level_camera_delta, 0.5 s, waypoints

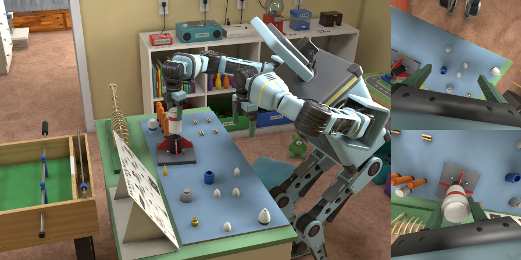R -90 887 1739, 1 100 1, 63 0 -78, 54. L 183 835 1534, 0 100 0, 42 0 -91, 110. Base. Camera 1096, 0 48 88, 100 0 0

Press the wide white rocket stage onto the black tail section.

R498512496499504500490 L500500500 B500500500
